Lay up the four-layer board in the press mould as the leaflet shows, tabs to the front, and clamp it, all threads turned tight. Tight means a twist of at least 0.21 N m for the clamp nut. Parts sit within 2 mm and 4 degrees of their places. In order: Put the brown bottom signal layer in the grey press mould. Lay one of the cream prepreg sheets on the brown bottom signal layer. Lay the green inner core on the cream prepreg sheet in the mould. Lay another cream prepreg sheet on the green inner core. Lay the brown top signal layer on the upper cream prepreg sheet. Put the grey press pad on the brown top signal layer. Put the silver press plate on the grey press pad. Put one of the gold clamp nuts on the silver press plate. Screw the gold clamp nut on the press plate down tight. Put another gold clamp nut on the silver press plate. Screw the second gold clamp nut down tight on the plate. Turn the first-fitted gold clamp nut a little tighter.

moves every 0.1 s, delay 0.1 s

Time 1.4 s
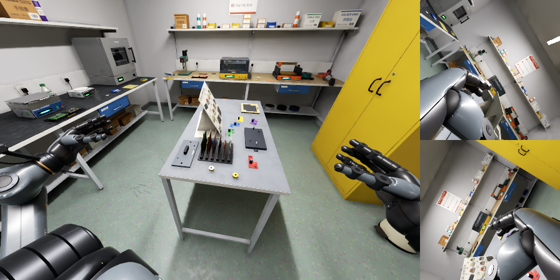C536 R574551299436484575575509566096t517487622i529606624m506607625r482607621e587619184 L416557340587485547548500412096t517513622i529394624m506393625r482393621e421620234 E529536

hold
R500498500 L500498500
R500493500e500493500 L500493500e500493500
R500486500e499485499 L500486500e501485500
R500480500e500480500 L500480500e500480500
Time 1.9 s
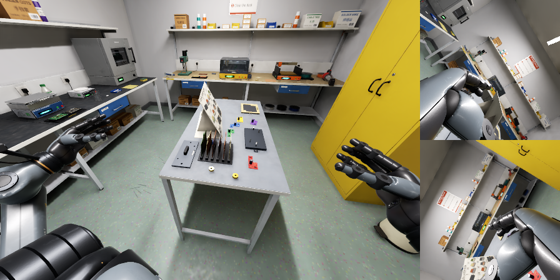C536 R574551299436484575575509566096t517487622i529606624m506607625r482607621e587619184 L416557340587485547548500412096t517513622i529394624m506393625r482393621e421620234 E529536

R500476499e503479503 L500476500e497478501
R500475500e503479503 L500475500e497478501
R500477500e501479502 L500477500e499479500
R500479500e500480500 L500479500e500480500
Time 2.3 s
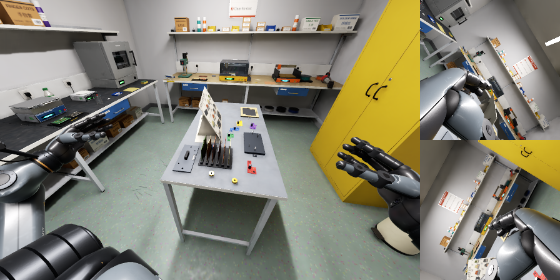C536 R574549299436484575575509566096t517487622i529606624m506607625r482607621e588619185 L416556340587485547548500412096t517513622i529394624m506393625r482393621e420619234 E529536

R500480500e500480500 L500480499e501480499
R500481500e499480499 L500481499e501480499
R500480500e500480500 L500480500e500479500
R500480500e500480499 L500481500e500480500
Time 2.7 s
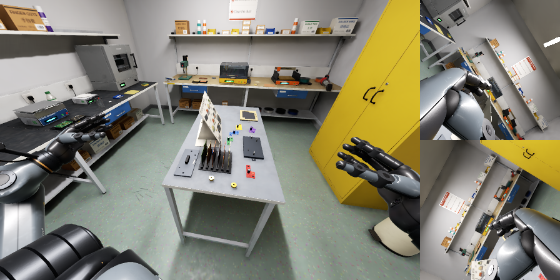C536 R574549299436484575575509566096t517487622i529606624m506607625r482607621e588619185 L416556340587485547548500412096t517513622i529394624m506393625r482393621e420619234 E529536

R500480500e500480500 L500481500e500480500
R500480500e500480500 L500480500e500480500
R500481500e499480499 L500481500e501481500
R500486500e496481495 L500485500e505482500
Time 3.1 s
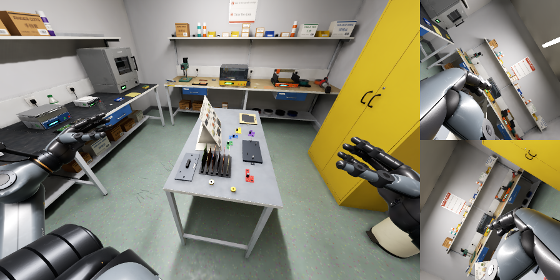C536 R574549299436484575575509566096t517487622i529606624m506607625r482607621e588619185 L416556340587485547548500412096t517513622i529394624m506393625r482393621e420619234 E529536

R500493500e496487494 L500492500e505489499
Re498496497 L500498500
hold
R500499500
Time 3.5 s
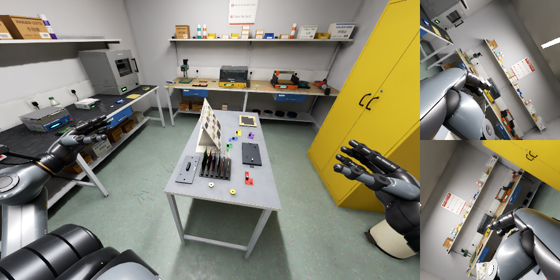C536 R574551300436484575575509566096t517487622i529606624m506607625r482607621e587619184 L416558340587485547548500412096t517513622i529394624m506393625r482393621e421620234 E529536

hold
hold
B501500498
B504500492
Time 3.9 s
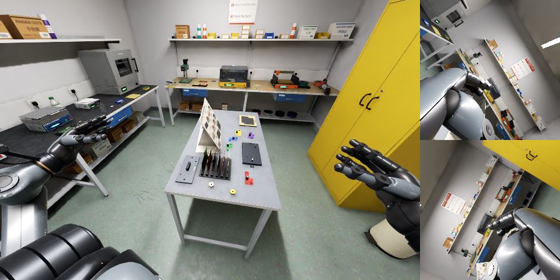C536 R574551299436484575575509566096t517487622i529606624m506607625r482607621e587619184 L416558340587485547548500412096t517513622i529394624m506393625r482393621e421620234 E529536

B509500483
B514500474
R503501502 L503500503 B518499467
B522499460
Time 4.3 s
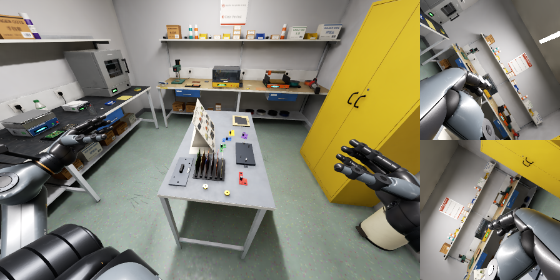C536 R574551299436484575575509566096t517487622i529606624m506607625r482607621e587619184 L416558340587485547548500412096t517513622i529394624m506393625r482393621e421620234 E529536

B526499454
B530499448
L502500501 B533498441
B536498435
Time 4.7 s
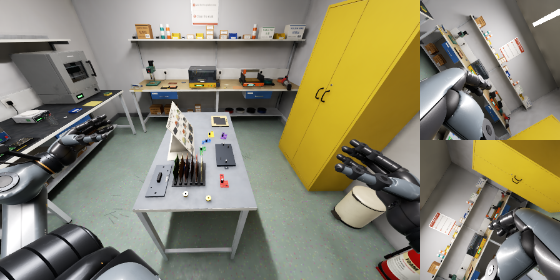C536 R575551299436484575575509566096t517487622i529606624m506607625r482607621e588619184 L417558340587485547548500412096t517513622i529394623m506393625r482393621e422620234 E529536

B538498432
R502500499 B541497429
L501499500 B542497424
R501500499 B544497421
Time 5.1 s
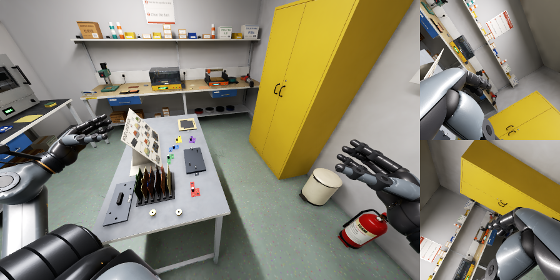C536 R575551299436484575575509566096t517487622i529606624m506607625r482607621e588619183 L417558340587485547548500412096t517513622i529394623m506393625r482393621e422620234 E529536

B545496420
B546496419
B546496420
B546496422
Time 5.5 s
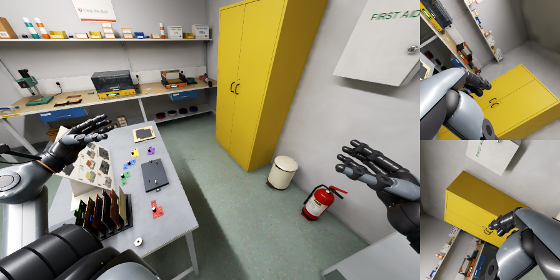C536 R575551299436484575575509566096t517487622i529606624m506607625r482607621e587619183 L417558340587485547548500412096t517513622i529394623m506393625r482393621e421620233 E529536

B545496422
B543497424
B541497428
B540497430
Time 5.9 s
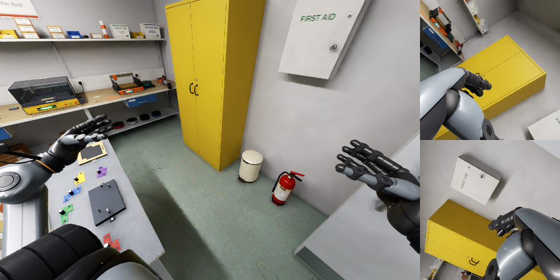C536 R575551299436484575575509566096t517487622i529606623m506607625r482607621e587619183 L417558340587485547548500412096t517513622i529394623m506393625r482393621e421620234 E529536

B537497434
B534497441
B531498447
B527498454
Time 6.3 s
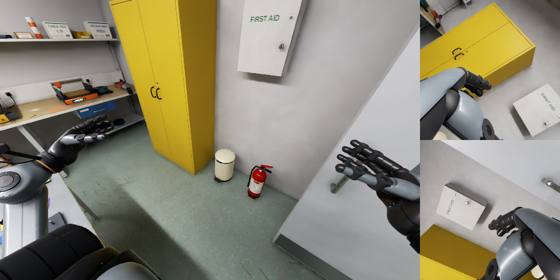C536 R575551299436484575575509566096t517487622i529606623m506607625r482607621e587619183 L417557340587485547548500412096t517513622i529394623m506393625r482393621e421620234 E529536

R499499499 L498500498 B523498460
B520499465
B515499474
B511499481
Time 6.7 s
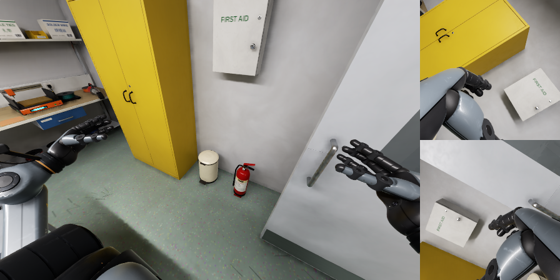C536 R574551299436484575575509566096t517487622i529606623m506607625r482607621e587619183 L416558340587485547548500412096t517513622i529394623m506393625r482393621e421620233 E529536

R498499499 B507499487
L498499497 B503499495
B505499504
B512499515
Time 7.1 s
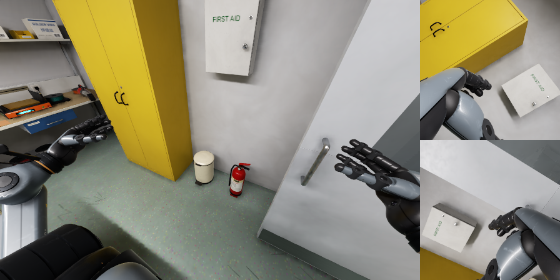C536 R574551299436484575575509566096t517487622i529606623m506607625r482607621e588619184 L416557340587485547548500412096t517513622i529394623m506393625r482393621e421620234 E529536

B521500528
R502502506 B530500543
R501502506 L501502505 B538501554
B544502564
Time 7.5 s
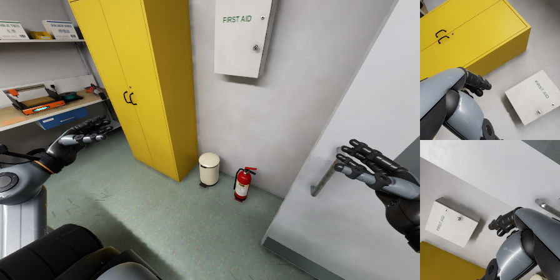C536 R574551300436484575575509566096t517487622i529606623m506607625r482607621e587619184 L416557340587485547548500412096t517513622i529394623m506393625r482393621e421620234 E529536

L498500500 B550503573
R498500501 L498500500 B555504579
B558505582
R500501503 B561506584
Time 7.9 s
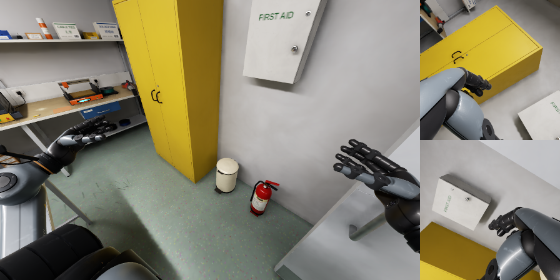C536 R574551300436484575575509566096t517487622i529606623m506607625r482607621e587619184 L416557340587485547548500412096t517513622i529394623m506393625r482393621e421620234 E529536

B562506584
B562506581
B560506577
B558506574
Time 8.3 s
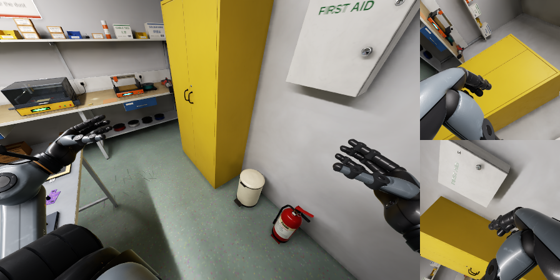C536 R574551300436484575575509566096t517487622i529606623m506607625r482607621e587619184 L416557340587485547548500412096t517513622i529394623m506393625r482393621e421620234 E529536

B553505566
B548505557
B542504550
B535503541
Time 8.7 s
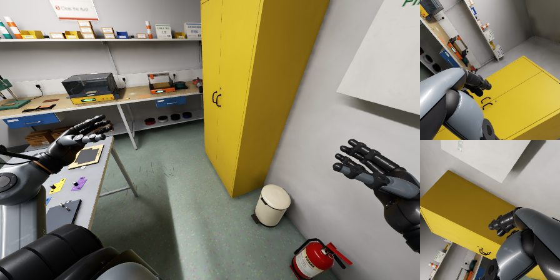C536 R574551300436484575575509566096t517487622i529606623m506607625r482607621e587619183 L416557339587485547548500412096t517513622i529394623m506393625r482393621e421620233 E529536

R499499497 L499500498 B527503529
L500499498 B519502520
L500499498 B511502510
R500498496 L500499498
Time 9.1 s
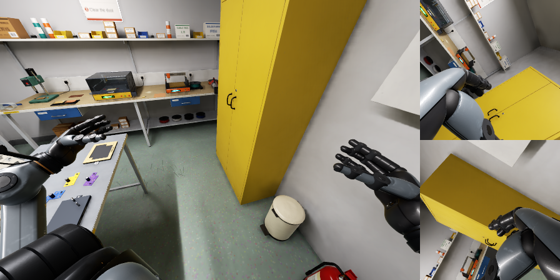C536 R574551299436484575575509566096t517487622i529606623m506607625r482607621e587619183 L416558340587485547548500412096t517513622i529394623m506393625r482393621e421620233 E529536

L500499498 B500502504
B500502510
B502502518
R500501502 B503502522
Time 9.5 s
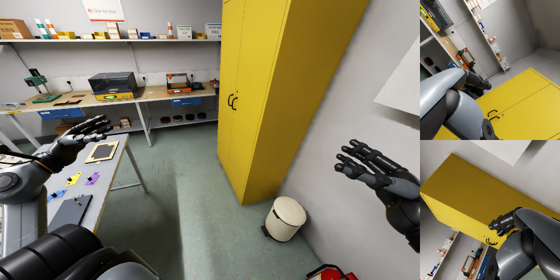C536 R574551299436484575575509566096t517487622i529606623m506607625r482607621e587619184 L416557340587485547548500412096t517513622i529394623m506393625r482393621e421620234 E529536

R500501503 B504502525
L499500500 B505502527
B506502531
B506502534
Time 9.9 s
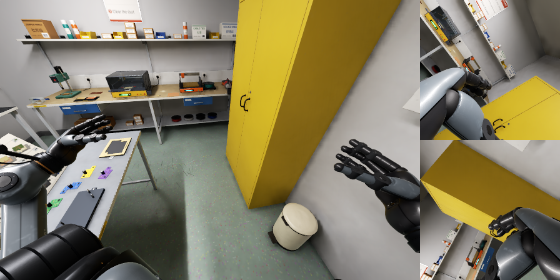C536 R574551300436484575575509566096t517487622i529606623m506607625r482607621e587619184 L416557340587485547548500412096t517513622i529394623m506393625r482393621e421620234 E529536

B507502539
B508502544
R499500501 B508502547
B509502550
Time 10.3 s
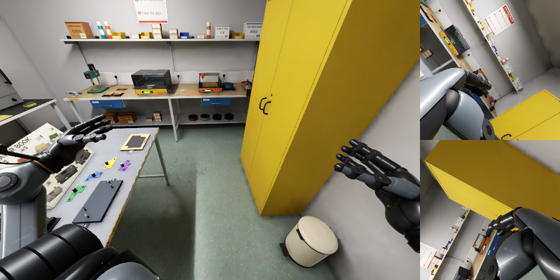C536 R574551300436484575575509566096t517487622i529606623m506607625r482607621e587619184 L416557340587485547548500412096t517513622i529394623m506393625r482393621e421620234 E529536

B509502553
L500500499 B510503558
B510503561
L499500500 B510503565
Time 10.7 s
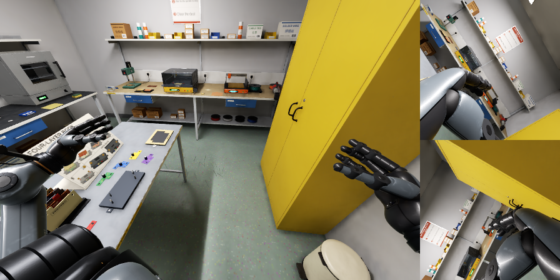C536 R574551300436484575575509566096t517487622i529606623m506607625r482607621e587619184 L416557340587485547548500412096t517513622i529394623m506393625r482393621e421620234 E529536

B510503565
B511503569
B512503573
B512503574
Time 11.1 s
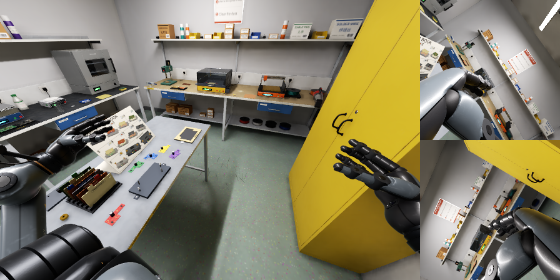C536 R574551300436484575575509566096t517487622i529606623m506607625r482607621e587619184 L416557340587485547548500412096t517513622i529394623m506393625r482393621e421620234 E529536

R500500501 B512503576
B512504578
B513504580
L499500499 B514504580
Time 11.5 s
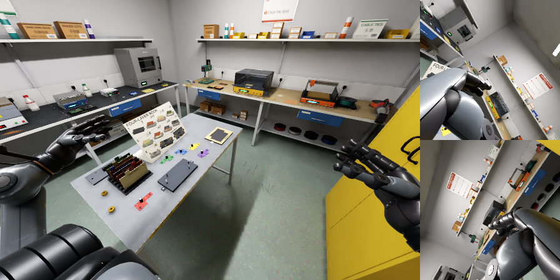C536 R574551300436484575575509566096t517487622i529606623m506607625r482607621e587619184 L416557340587485547548500412096t517513622i529394623m506393625r482393621e421620234 E529536

B514504580
B513504580
L500500500 B514504581
B514504583
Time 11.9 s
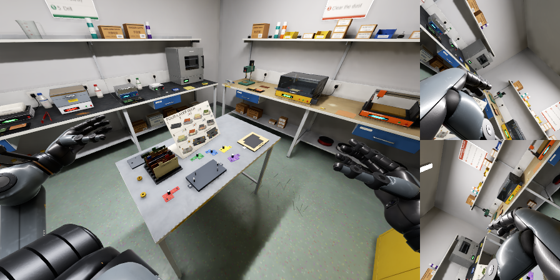C536 R574551300436484575575509566096t517487622i529606623m506607625r482607621e587619184 L416557340587485547548500412096t517513622i529394623m506393625r482393621e421620234 E529536

R499500500 B514504581
B514504580
B515504581
B515504579
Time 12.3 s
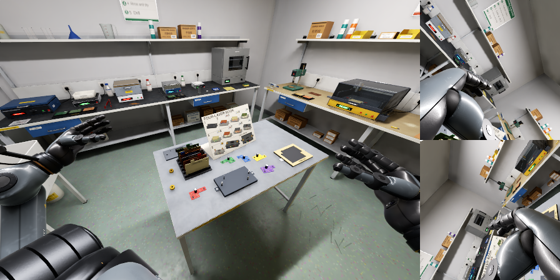C536 R574551300436484575575509566096t517487622i529606623m506607625r482607621e587619184 L416557340587485547548500412096t517513622i529394623m506393625r482393621e421620234 E529536

B514504578
B514504575
B514504573
B513504571
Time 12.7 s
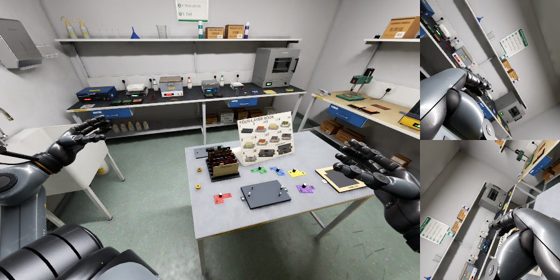C536 R574551300436484575575509566096t517487622i529606623m506607625r482607621e587619184 L416557340587485547548500412096t517513622i529394623m506393625r482393621e421620234 E529536

B512504568
B512504566
B512504563
B511504560
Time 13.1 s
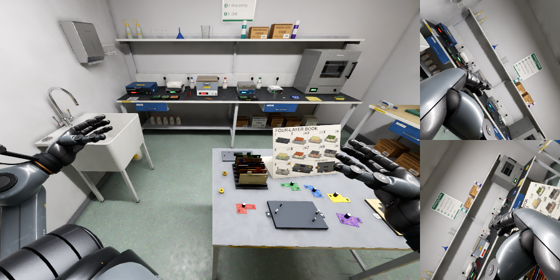C536 R574551300436484575575509566096t517487622i529606623m506607625r482607621e587619184 L416557340587485547548500412096t517513622i529394623m506393625r482393621e421620234 E529536

B509504556
B508504553
B508504551
L500500500 B507504549
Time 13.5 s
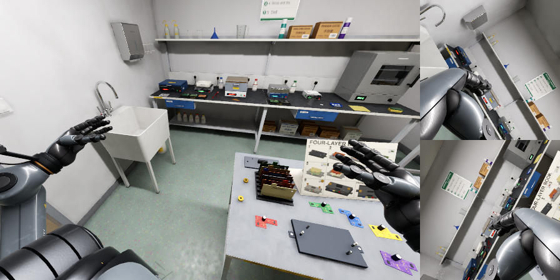C536 R574551300436484575575509566096t517487622i529606623m506607625r482607621e587619184 L416557340587485547548500412096t517513622i529394623m506393625r482393621e421620234 E529536

L501500501 B506504544
B505504542
R501500499 B505504539
B505504536
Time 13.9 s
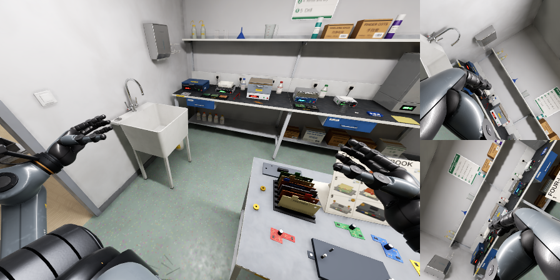C536 R574551300436484575575509566096t517487622i529606623m506607625r482607621e587619184 L416557340587485547548500412096t517513622i529394623m506393625r482393621e421620234 E529536

B504504531
B503504527
B502504523
B502504519
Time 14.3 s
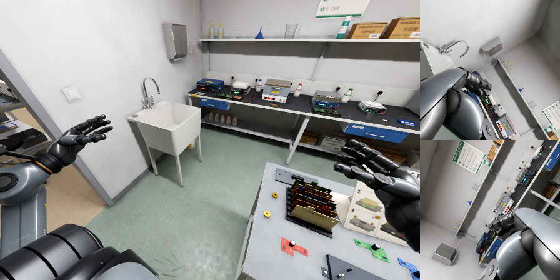C536 R574551300436484575575509566096t517487622i529606623m506607625r482607621e587619184 L416558340587485547548500412096t517513622i529394623m506393625r482393621e421620233 E529536

B502504515
R500500499 L501500501 B501504509
hold
hold
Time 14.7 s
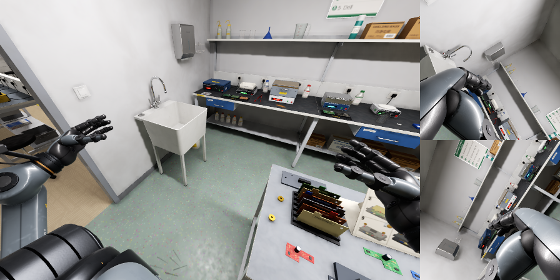C536 R574551299436484575575509566096t517487622i529606623m506607625r482607621e587619183 L416558340587485547548500412096t517513622i529394623m506393625r482393621e421620234 E529536

hold
hold
L500500500
hold
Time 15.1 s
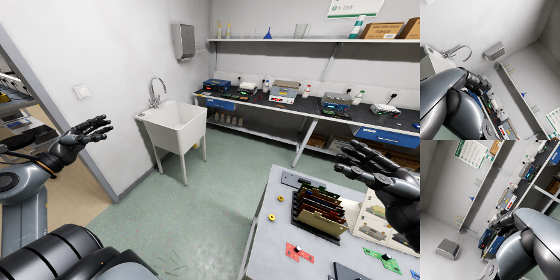C536 R574551299436484575575509566096t517487622i529606623m506607625r482607621e587619184 L416557340587485547548500412096t517513622i529394623m506393625r482393621e421620234 E529536

hold
hold
B500500500 E498500
E485502
E460506
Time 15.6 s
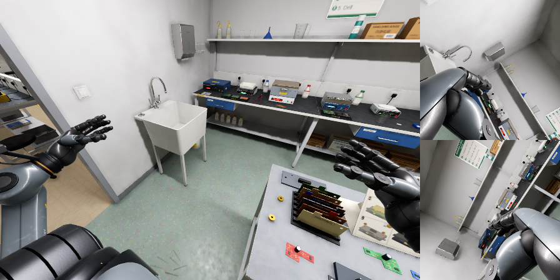C536 R573551301435484574574509567096t517487622i529606623m506607625r482607621e588619185 L414557339586485549549500413096t517513622i529394623m506393625r482393621e421620232 E528536

E428511
E397516
E371520
E356522
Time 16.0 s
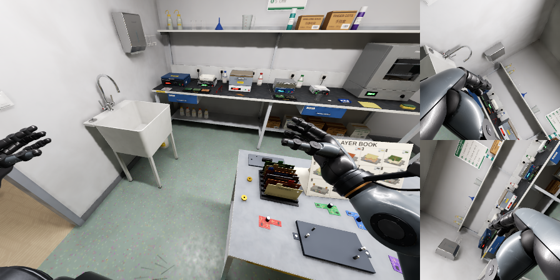C539 R538549323411484543543509590096t517487622i529606623m506607625r482607621e596618222 L377556297561485578579500438096t517513622i529394623m506393625r482393621e423618202 E505540

E351523
E357522
E373520
E399516
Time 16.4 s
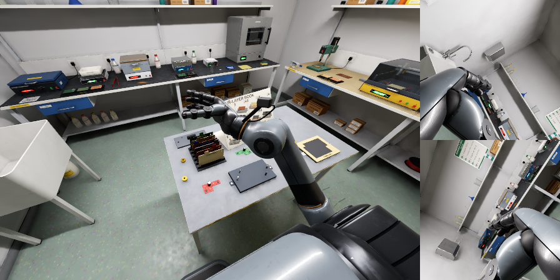C545 R472547326403484483481509598096t517487622i529606623m506607625r482607621e579615279 L357553211503485599600500497096t517513622i529394623m506393625r482393621e451616161 E469545

E434510
hold
hold
hold
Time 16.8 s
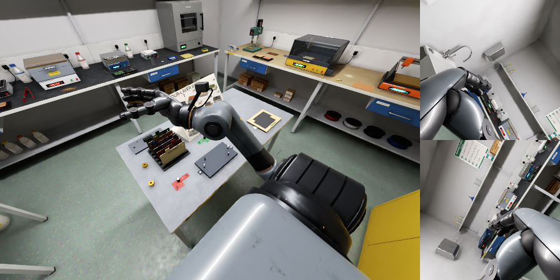C547 R450546318409484461460509591096t517487622i529606623m506607625r482607621e564614296 L364552179481485597598500519096t517513622i529394623m506393625r482393621e467615152 E456547

hold
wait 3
B500500495
B500500482
L500500501 B500500466
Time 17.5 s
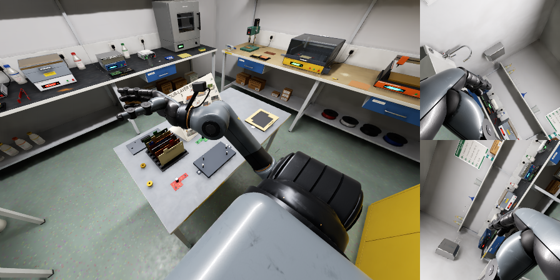C547 R450546318409484461459509591096t517487622i529606623m506607625r482607621e565614295 L364552179480485597598500520096t517513622i529394623m506393625r482393621e467615153 E456547

R501500501 B500500460
B500500470
B500500488
L500500498
